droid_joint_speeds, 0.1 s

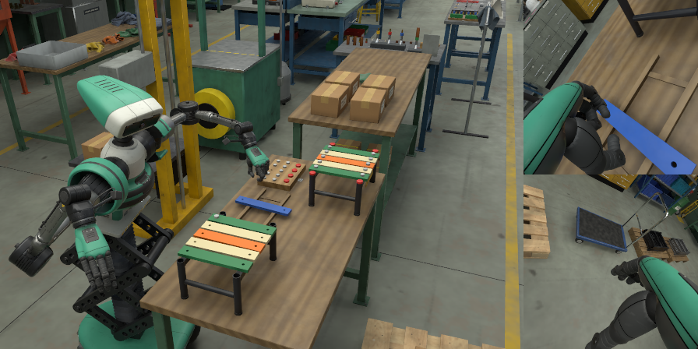R joints -31 63 92 119 65 -111 31, 286 -576 305, 0 1 -100, 70 -71 0, 96, tips 15 -12 123, 21 106 124, 4 106 125, -13 107 122, -28 104 102. L joints 85 84 -74 115 98 -55 -13, 489 282 138, 0 -2 -100, -75 66 -2, 14, tips 17 -26 106, 17 -68 108, 6 -44 74, -10 -40 66, -21 -39 59. Torso joints 196. Base. Camera 948 -1514 1179, -21 85 -48, 97 23 -2

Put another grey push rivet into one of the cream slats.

[0.00, 0.00, 0.00, 0.00, 0.00, 0.00, 0.00, 0.00, 0.000, 0.000, 0.000, 0.000, 0.000, 0.000, 0.000, 0.000, 0.000, 0.000, 0.000, 0.000, 0.000, 0.000, 0.000, -0.20, 0.11, -0.01, -0.55, 0.43, 0.06, -0.86, 0.85, 0.000, 0.000, 0.000, 0.000, 0.000, 0.000, 0.000, 0.000, 0.000, 0.000, 0.000, 0.000, 0.000, 0.000, 0.000, 0.000, 0.000, 0.000, 0.00]
